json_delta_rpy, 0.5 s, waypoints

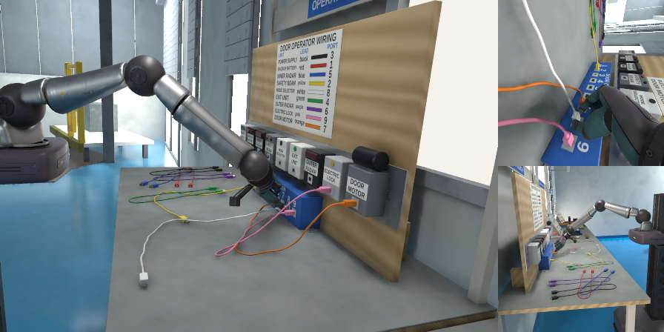R 767 -124 48, 74 3 -67, -6 100 -3, 3, tips 17 33 124, 17 57 125, 6 45 63, -10 43 56, -22 41 51. Base. Camera 330 -1087 392, 31 93 -21, 95 -31 6

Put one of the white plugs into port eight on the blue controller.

{"arm": {"position": {"x": 15.2, "y": -2.7, "z": 1.9}, "rotation": {"roll": -0.1, "pitch": -0.5, "yaw": 0.0}, "grip": 0.00, "thumb": {"thumb_x": 1.9, "thumb_y": 34.8, "thumb_z": -17.0}, "index": {"index_x": 5.7, "index_y": -34.2, "index_z": -19.5}, "middle": {"middle_x": -0.1, "middle_y": -0.3, "middle_z": 0.0}, "ring": {"ring_x": -0.4, "ring_y": -0.4, "ring_z": -0.6}, "little": {"little_x": 0.5, "little_y": -0.2, "little_z": 0.5}}, "base": {"forward": -0.3, "left": 0.6, "turn_left": 0.0}}
